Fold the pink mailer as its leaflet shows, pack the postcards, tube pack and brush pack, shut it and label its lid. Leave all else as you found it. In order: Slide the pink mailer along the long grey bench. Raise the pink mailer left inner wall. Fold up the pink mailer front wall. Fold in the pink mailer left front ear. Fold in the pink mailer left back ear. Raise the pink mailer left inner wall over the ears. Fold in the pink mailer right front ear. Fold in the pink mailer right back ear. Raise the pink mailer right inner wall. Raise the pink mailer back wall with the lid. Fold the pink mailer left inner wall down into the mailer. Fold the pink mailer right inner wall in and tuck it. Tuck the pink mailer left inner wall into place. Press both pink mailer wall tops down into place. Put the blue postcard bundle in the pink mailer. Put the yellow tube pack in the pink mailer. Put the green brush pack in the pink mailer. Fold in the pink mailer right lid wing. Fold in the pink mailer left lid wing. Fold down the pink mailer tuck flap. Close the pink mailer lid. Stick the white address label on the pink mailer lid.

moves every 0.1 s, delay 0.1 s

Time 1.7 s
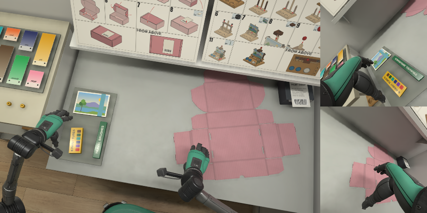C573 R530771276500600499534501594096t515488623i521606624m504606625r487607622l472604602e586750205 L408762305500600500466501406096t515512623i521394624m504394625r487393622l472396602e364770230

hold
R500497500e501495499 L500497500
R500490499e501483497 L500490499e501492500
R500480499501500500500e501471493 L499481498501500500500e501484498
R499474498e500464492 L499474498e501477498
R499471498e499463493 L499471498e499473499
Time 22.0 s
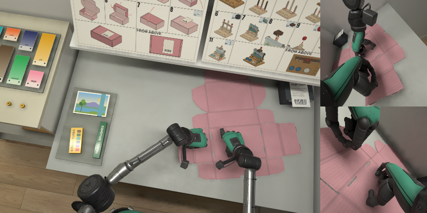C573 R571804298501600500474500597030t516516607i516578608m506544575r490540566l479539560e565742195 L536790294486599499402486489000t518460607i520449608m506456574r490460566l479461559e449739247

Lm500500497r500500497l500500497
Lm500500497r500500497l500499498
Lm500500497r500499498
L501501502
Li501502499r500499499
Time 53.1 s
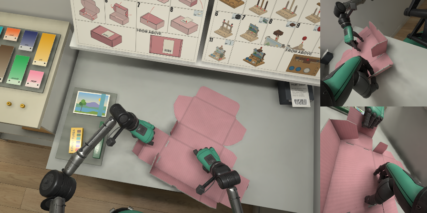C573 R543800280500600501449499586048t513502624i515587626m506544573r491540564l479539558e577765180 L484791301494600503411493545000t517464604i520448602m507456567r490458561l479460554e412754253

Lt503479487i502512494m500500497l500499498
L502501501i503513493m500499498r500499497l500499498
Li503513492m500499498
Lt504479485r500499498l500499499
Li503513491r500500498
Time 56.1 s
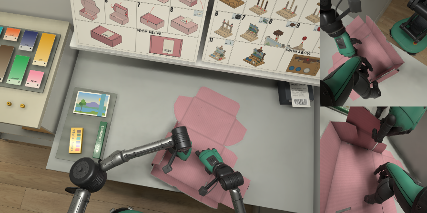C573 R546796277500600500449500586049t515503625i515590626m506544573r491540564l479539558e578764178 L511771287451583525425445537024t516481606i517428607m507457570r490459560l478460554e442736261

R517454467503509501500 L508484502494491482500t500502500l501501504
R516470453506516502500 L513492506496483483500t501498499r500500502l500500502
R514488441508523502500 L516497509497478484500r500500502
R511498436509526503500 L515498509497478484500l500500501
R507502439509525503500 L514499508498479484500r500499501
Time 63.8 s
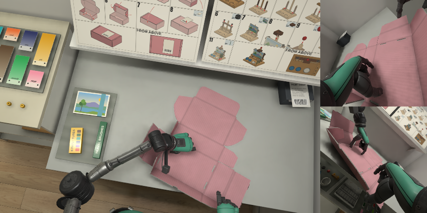C573 R556790237500594534501466594049t515503625i515591626m506544574r491540566l479539559e594744122 L525799291501600500401501488046t515495624i515412626m507457574r490460566l479461560e427759252

R497507532503496500500 L500513500
R499494538498491500500 Li500499499
R501490536495486499500
R498488533493484499500 Lt501498501i500497500
R492489531492484499500 Li500497500
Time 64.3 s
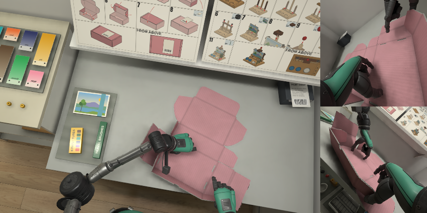C573 R555792252495594534486465593050t515502625i515591626m506544574r491540566l479539559e592754133 L526799291501600500401501488047t515497624i515414625m507457574r490460566l479461560e428760251

R483491529492484498500 Lt501496500i500496500
R475493525492484498500
R468495518492483497500t500502500 L498513500t501496500i500496500
R463497511493484497500
R460502503496489498500 Lt501495501i500496501
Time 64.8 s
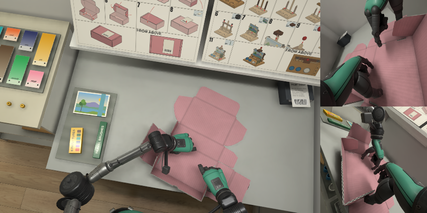C573 R543788263492598518458480588051t514502624i515591626m506544574r491540566l479539559e592756156 L526799291501600500401501488047t515497624i515413625m507457574r490460566l479461560e427760251

R460508498498494499500t501502500 Li500495501
R468512494
R479512494
R491509497 Li500500499
R498502500t502501500 Lt500490500i500507499m500500498r500500498l500500498
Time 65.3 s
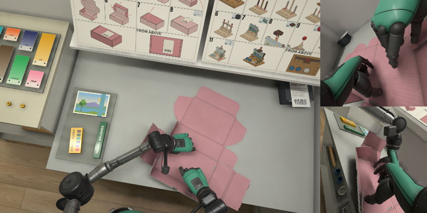C573 R527792261492599515451483585049t513504624i515591626m506544574r491540566l479539559e587761163 L526799291502600500401502488046t515496624i515413626m507457574r490460566l479461560e427760251

R504490502t503501500 Lt501484500i501514500m500500497r500500497l501500497
R508477504t503500500 Li501513500m500500497r500500497
R513463507t502499500 Lt501488500i501508500m500500497r500500497l501499497
R518459510t501500499i500499499 Lt501493500i501504500m500500497r500500497
R531470518501498500500t500504494i500493490 Lt500497500i500501500m500500497r500500497l500500498
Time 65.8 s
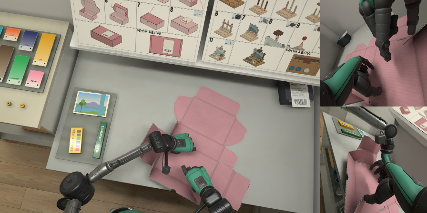C573 R530781263492598515451483585048t516504624i515591626m506544574r491540566l479539559e589759165 L526799291501600500401501488041t515492624i515417625m507456570r490460562l479460556e428760252

R543487527501496499500t500510486i501489483 Lt500498500i500499500m500500497r500499498l500499498
R551500533502495499500t500511487i501492489 Lt500499500m500500499l500499499
R552507534502495499500t500508498i501494500m500500499r499500498l500500499 Lt501500500i500498500m500500501r500499501l500500501
R553511533502496499500t500501496i500500497m500500501r499500500l500500501 Lm500500503r500500502l500501502
R552514531503496499500t500506494i501493493m500500499r500500499l500500499 Lt500501500i500497500r500500503l500501502
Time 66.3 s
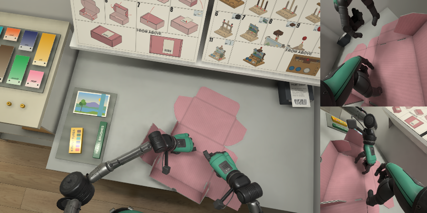C573 R553778277492598517444481581029t516517613i516578614m506544574r490540565l479539559e591753170 L526799291501600500401501488041t515492624i515416625m507457568r490459560l479460554e428760251

R549524522503496498500t501514491i502486490m500500497r500500498l500501498 Lm500500503l500501502
R545536511t499498500i499501500m501500500r500500501l501500500 Lr499500502
R538546500501499499500t500493500i499507501m500500502r500500501l500500501 Li500496501l501500502
R529551493i499509502 Lm500500501r500500501
R517543494 Lr500500501
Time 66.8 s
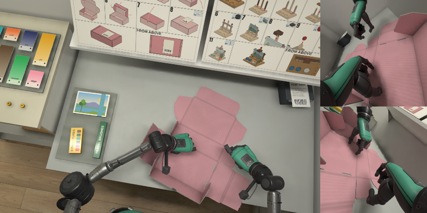C573 R574791283492598520440479578025t516519608i516575608m506543574r490540566l479539559e588755175 L526799291501600500401501488041t515493624i515417625m507457571r490459563l479461557e428760251

R507530498t500499500i500501500 Li500496500m500500501
R501516501
hold
hold
R496503504
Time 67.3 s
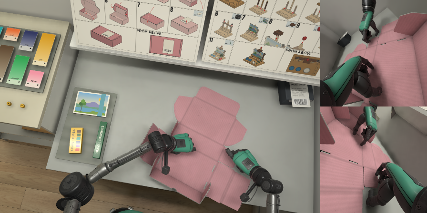C573 R578803281493598520440479578030t516516607i516578608m506544575r490540566l478539559e586758173 L526799290502600500401502488041t515492624i515416626m507457572r490459564l479461558e427760251

R492502506 Lm500500501
R491502507 Lr500500501
R494501505
R495498504
R495495504
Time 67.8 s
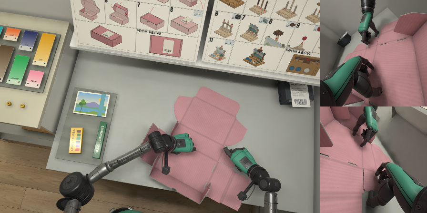C573 R577803282493598520440480578031t515515607i516578607m506544575r490540566l478539559e585759174 L526799290502600501401502488041t514493624i515417625m507457573r490459565l479461558e427760251

R495492504501500501500t502502499e503496500
R494489504t502503498
R493487505501500501500
R491485506501500502500t503504498
R487482507t503504498
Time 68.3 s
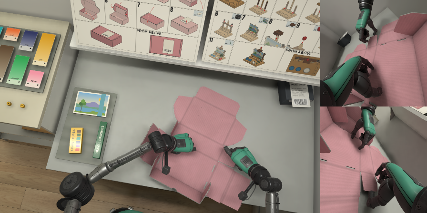C573 R576798283493597521440479577032t514514608i516578607m506544575r490540566l478539559e586757174 L526799291502600501401502488042t514493624i515417625m507457573r490459565l479461558e427760251

R484479509501500502500t503504498
R480481511502500502500
R477485512502500502500t503503498
R475491513501500502500t503501499
R475495514501499502500
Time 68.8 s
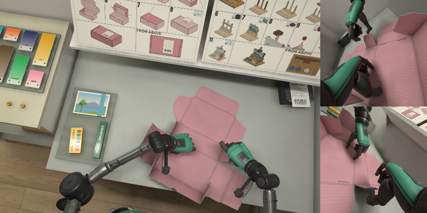C573 R568788287490597524441475576026t516520605i516578607m506544575r490540566l478539559e587755176 L526799291502600501401502488042t514493624i515417625m507457573r490459565l479461558e427760251

R474502515502500502500t502497501
R472510516502500502500
R472517515502500502500t501496501
R475521514503500502500t500495501
R478522512503500502500
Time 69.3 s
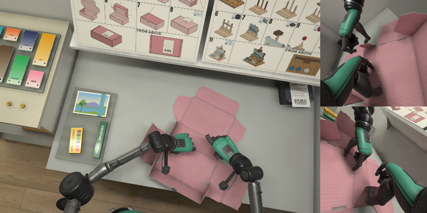C573 R554790294487595527441470575029t518517606i516578607m506544575r490540566l478539559e581758182 L526799291502600500401502488042t515493624i515416625m507457573r490459565l479461558e427760251

R483525511502500502500t499498500
R489523508502500502500t499499500
R494518505t499499500
R498511502t499499500
R500504501t499500500
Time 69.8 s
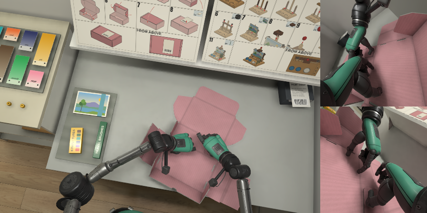C573 R547799298484594531442466574031t517515607i516578607m506544575r490540566l478539559e575763184 L526799291502600500401502488042t515493624i515417625m507457573r490459565l479461558e427760251

R501493501499500500500e506494500
R503477500498500499500
R507459496498499499500
R510452489497497499500
R517463471496493498500t500501500
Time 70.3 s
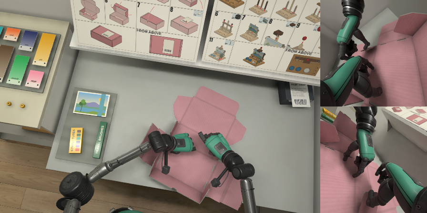C573 R549788296486595528441469574031t516515607i516578607m506544575r490540566l478539559e579759184 L526799291502600500401502488042t515493624i515417625m507457573r490459565l479461558e427760251

R524480453495487498500
R528491441494484498500
R529493439494483498500
R528496439493483498500
R530501442493484498500
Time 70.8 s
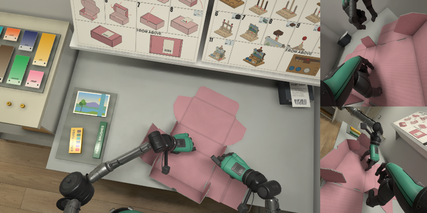C573 R560778273485597519426476562030t516516607i516578607m506544575r490540566l478539559e590753170 L526799291502600500401502488042t515493624i515417625m507457573r490459565l479461558e427760251

R533518452495488499500
R536536463496492499500e507496471
R537549472
R535553480
R524547489
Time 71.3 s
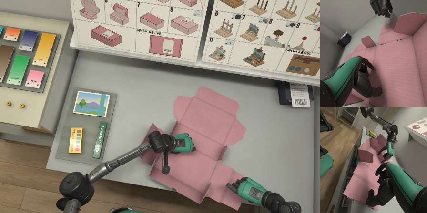C573 R578792248485598509415483549030t516516607i516578607m506544575r490540566l478539559e596750154 L526799291502600500401502488042t515493624i515417625m507457573r490459565l479461558e427760251

R511535497
R503519500
hold
R500504501
hold
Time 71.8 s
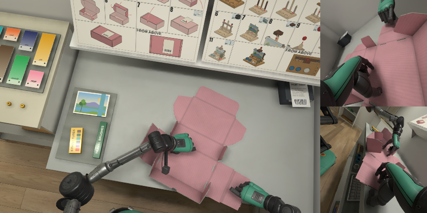C573 R583804245485599509415483549029t515517607i516578607m506544575r490540566l478539559e594754153 L526799291502600500401502488042t515493624i515416625m507457573r490459565l479461558e427760251

R499504502t501499500
R496503505
R493502507500499501500t501498500
R492501507
R494501505
R496498504
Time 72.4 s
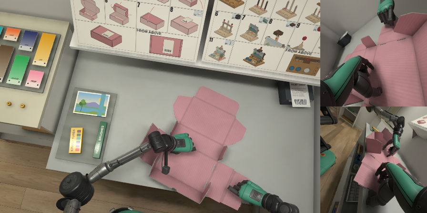C573 R581804247485599509414483549030t516516607i516578607m506544575r490540566l478539559e594754154 L526799291502600500401502488042t515493624i515417625m507457573r490459565l479461558e427760251

R497495503
R497491503t500501500
R496489504
R495486504t500502499
R493484505t499503498
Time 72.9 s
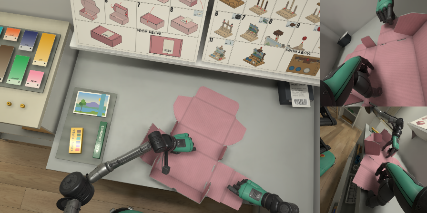C573 R580801247485599509414483549032t517514608i516578607m506544575r490540566l478539559e594754154 L526799291502600500401502488042t515494624i515417625m507457573r490459565l479461558e427760251

R488480507t499504498
R484477509500500501500t499505498
R480477511501500504500t499505498
R477481513503500506500
R475487515504499507500t499504498e498503507
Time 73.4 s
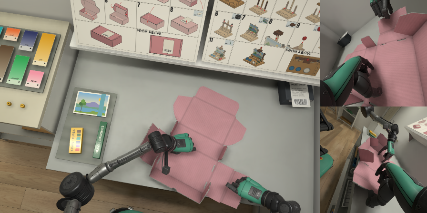C573 R575790250484598510415481549030t516515607i516578607m506544575r490540566l478539559e595752155 L526799291502600501401502488042t514494624i515417625m507457573r490459565l479461558e427760251

R475493515503499507500t499502499
R479500513503500506500
R485505510502500504500t500498501
R492509505498500497500t501497501
R497511503494500490500t501502500i500497500
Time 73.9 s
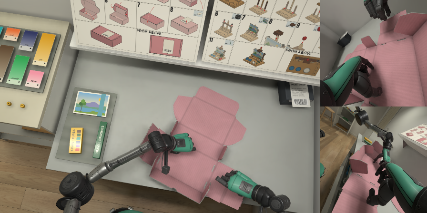C573 R564786256475596515417471547027t515519606i516578607m506544575r490540566l478539559e593754159 L526799291502600500401502488042t515493624i515416625m507457573r490459565l479461558e427760251

R504508500492500487500t501505500i501492500
R509504497492501486500
R512502495492501486500
R512503495492500487500i500496500
R512504495492500487500t500501500
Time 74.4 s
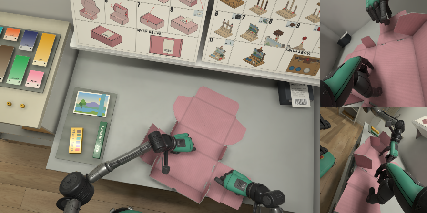C573 R566790254496600503413495550020t517522606i517570607m506544575r490540566l478539559e594751162 L526799291502600500401502488042t515493624i515417625m507457573r490459565l479461558e427760251

R511503496493500488500t500498500
R507502498496500492500t501507498i502491497m500500498r500500498l501500499
R503501500t501504500i500499500m500500499r500500501l501500500
Rt500506499i500496499m500500499r500500499l500500499
Rt500499501i500500502m500500501r500500501l500500501
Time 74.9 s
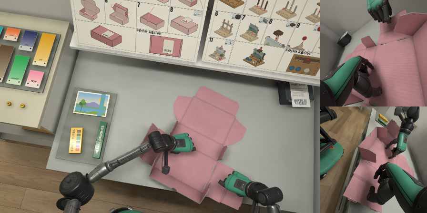C573 R571791252512599494414514549012t517527606i518563606m506544573r490540565l479539559e595749164 L526799291502600500401502488042t515493624i515417625m507457573r490459565l479461558e427760251

Rt500502500i500496501
R501501501499500500500t500503501i500496501
Rt500504500i500495500
R500501502t501504500i501495500
Rt501504500i501495500
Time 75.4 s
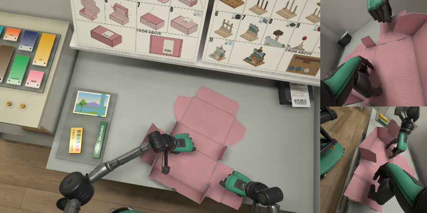C573 R571791251512599493414514549006t517531606i518559608m506543574r490540566l479539560e595749164 L526799291502600500401502488042t515493624i515417625m507457573r490459565l479461558e427760251

Rt500503500i501495500
Rt500503500i501495500
Rt499503500i500496500
Rt500503500
Rt500504500
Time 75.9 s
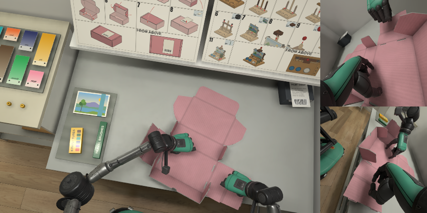C573 R571791252512599493414514549000t518535607i519552608m506543574r490540566l479539560e595749164 L526799291502600500401502488042t515493624i515417625m507457573r490459565l479461558e427760251

Rt500504500
Rt500505499i500499499
Rt500501499i500498499
Rt501507495i502491494m500500499r500500498l500500499
Rt501503498i501495497m500500497r500500497l501500497
Rt500501499i500498498m500500497r500500497
R501502502m500500497r500500497l501500497
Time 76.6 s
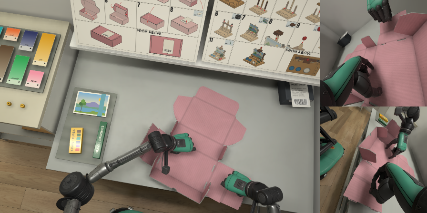C573 R571791252512599493414514549000t517540606i519551608m506543573r490540564l479539558e595749164 L526799291502600500401502488042t515493624i515417625m507457573r490459565l479461558e427760251

Rt500502499m500500497r500500497
R501502502i500498499m500500497r500501498l500501498
Rt500502499
hold
hold
R501495502502500504500t500499500i500501500m500500501l500500501
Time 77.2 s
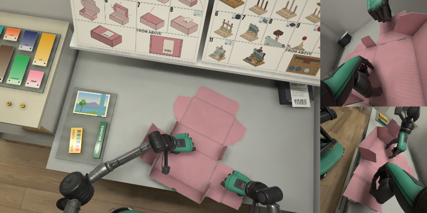C573 R571791252512599493414514549000t517539606i519551607m506544568r490541561l479540555e595749165 L526799291502600500401502488042t515493624i515417625m507457573r490459565l479461558e427760251

R501488502504500508500t499491503i498512501m500500502r500500502l500500502
R502481501506500511500t498482502i497521500m500499504r500498503l500500503
R502478501508499514500t498480501i497524500m500499504r500498503l500500502
R503479500508500515500t499486500r500500502l500500502
R506482499508500516500t499493499m500501503r500500502
